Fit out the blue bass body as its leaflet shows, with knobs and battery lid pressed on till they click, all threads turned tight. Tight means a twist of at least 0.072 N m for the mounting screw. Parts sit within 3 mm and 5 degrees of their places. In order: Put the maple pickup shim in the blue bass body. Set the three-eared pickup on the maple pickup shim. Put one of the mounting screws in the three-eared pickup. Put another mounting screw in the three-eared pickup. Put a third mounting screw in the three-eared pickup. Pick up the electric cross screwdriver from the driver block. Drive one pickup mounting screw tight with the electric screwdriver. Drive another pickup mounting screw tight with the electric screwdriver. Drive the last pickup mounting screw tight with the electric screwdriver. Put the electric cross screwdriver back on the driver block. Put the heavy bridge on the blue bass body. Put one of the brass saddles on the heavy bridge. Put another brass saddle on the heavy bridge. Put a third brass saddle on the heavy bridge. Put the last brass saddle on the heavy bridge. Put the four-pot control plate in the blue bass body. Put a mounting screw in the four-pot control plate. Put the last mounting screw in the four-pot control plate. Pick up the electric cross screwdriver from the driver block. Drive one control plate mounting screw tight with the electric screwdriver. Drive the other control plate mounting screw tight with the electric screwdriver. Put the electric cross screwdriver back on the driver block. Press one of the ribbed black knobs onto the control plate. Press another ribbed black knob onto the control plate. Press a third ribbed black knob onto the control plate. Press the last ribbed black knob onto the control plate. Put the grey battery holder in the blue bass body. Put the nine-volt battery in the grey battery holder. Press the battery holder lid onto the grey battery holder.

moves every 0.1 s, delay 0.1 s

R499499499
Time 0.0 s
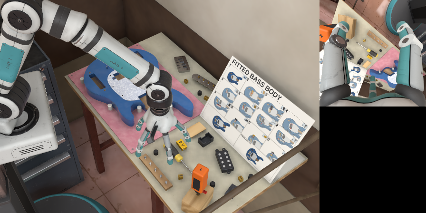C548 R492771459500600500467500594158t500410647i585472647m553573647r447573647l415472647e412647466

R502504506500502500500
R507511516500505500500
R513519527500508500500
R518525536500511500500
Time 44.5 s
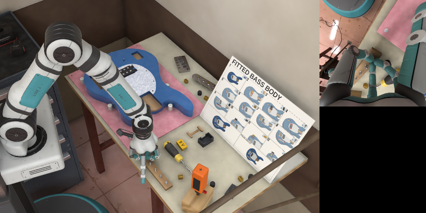C548 R476835486500600500596500527004t500491632i609465632m507507632r493508632l393465635e426684477

Ri494502505
Ri494502505l499500499
hold
R500499498
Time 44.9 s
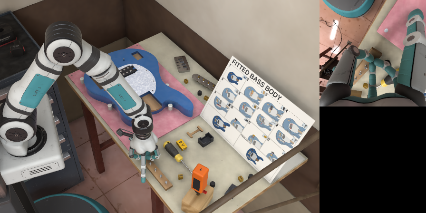C548 R476835486500600500596500527004t500491632i602467638m507507632r493508632l399467639e426684478

R500498498
R500497498r502498498
R500495499
R499493499
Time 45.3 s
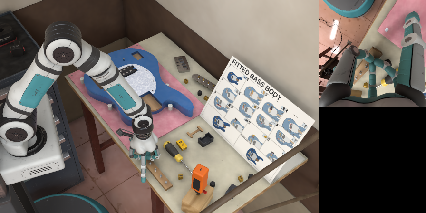C548 R476834486500600500596500527004t500491632i601467639m507507633r493508633l400468640e425684477

R499487500t500501499m498499498
R499478500i501500499
R496472510l495498496
R489471526t500502499
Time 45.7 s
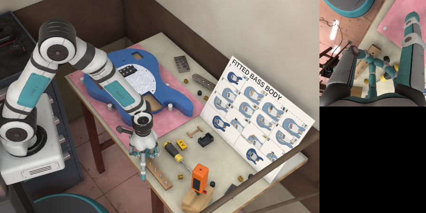C548 R476827486500600500596500527004t500491632i601468639m507507632r493508633l400468640e418679477

R484477541i499500501
R481486548i498500501
R481492550
R480495551i499500500l497499498
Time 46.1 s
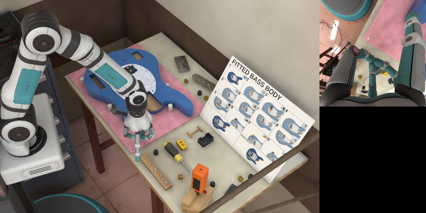C548 R469819505500600499596500527004t500491632i600468640m507507632r493508633l398467639e410676483

R480496551i498501501
R480496551
R480496551
R481496551
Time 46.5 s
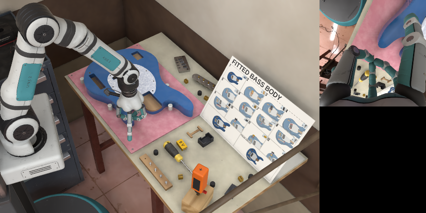C548 R461817528500600499596500527004t500491632i598468640m507507632r493508633l396466637e406677492

R481496551
R480496551
R480496550
R480496550
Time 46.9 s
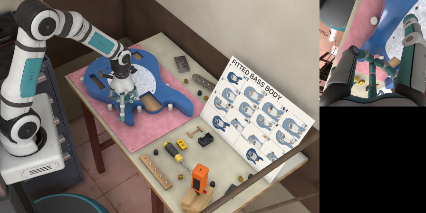C548 R452816551500600499596500527004t500491632i598468641m507507632r493508633l396466637e404679501

R481496550
R481496550t500501499
R481497550
R481499549i501499499
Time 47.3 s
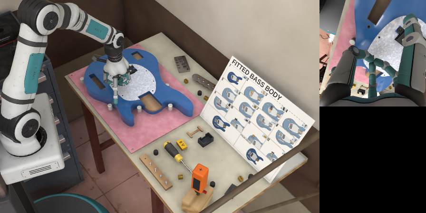C548 R443814576500600499596500527004t500491632i598468641m507507632r493508633l396466637e402684512

R484502540i502499499m498499499r502499499l499500499
R489506525i503499498
R494507512
R498503504l501500500
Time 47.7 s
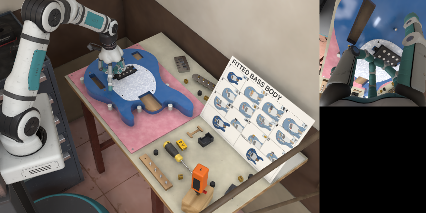C548 R438816589500600499596500527004t500491632i600467639m507507632r493508633l395466636e402689520

Rl502500501
R500498498501500500500l503501502
hold
Rl502501502
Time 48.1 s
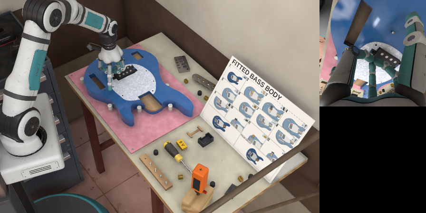C548 R438817590500600500596500527004t500491632i601467639m507507632r493508633l397466637e402689520

hold
Rl502501501
Rl501500500
R499499498i499500501r502498498
Rl501500500
hold
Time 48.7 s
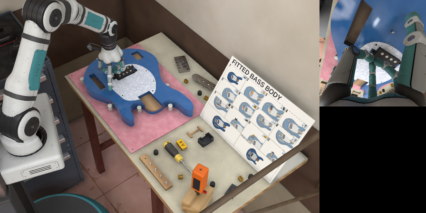C548 R438817589500600500596500527004t500491632i601467639m507507632r493508633l400467639e402689519

Ri499501501
Rl501500501
hold
Ri499500500
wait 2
R499506499
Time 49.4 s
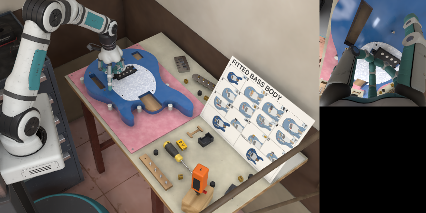C548 R438817589500600500596500527004t500491632i598468640m507507632r493508633l402468640e402689519

R499512500
R500511500l499500500
R500507499i501500499r502499499l498500499
R499505499i502499499
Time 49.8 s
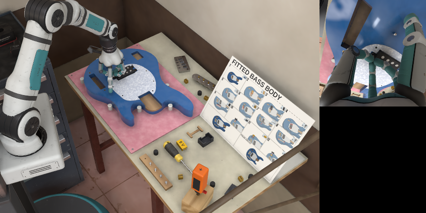C548 R438822590500600500596500527004t500491632i599468639m507507632r493508633l400468640e403691522

R499503499l499500499
R499503499i502499499
R500503499
Rl499499499
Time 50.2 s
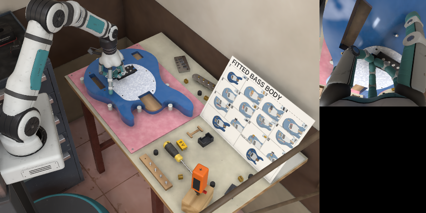C548 R438823590500600500596500527004t500491632i601467639m507507632r493508633l400468639e403692522

hold
Ri499500501r503498498l501500500
Ri498501501l502501501
Ri497501502l502501502
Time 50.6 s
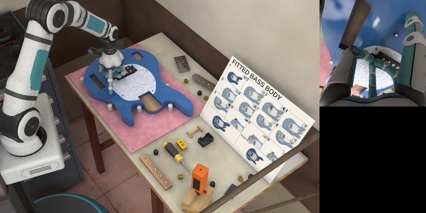C548 R438823590500600500596500527004t500491632i600467639m507507632r493508633l400467639e403692523

hold
Rl502501501
hold
R499500498
R499494498
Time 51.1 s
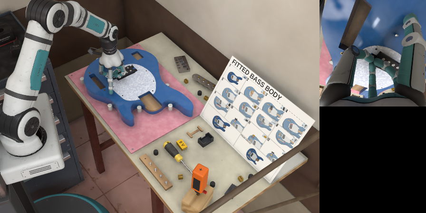C548 R438823590500600500596500527004t500491632i598468640m507507632r493508633l403469640e403692522

R499487499
R499483499r502499499l499499500
R499484498i502500499l497499499
R499490498
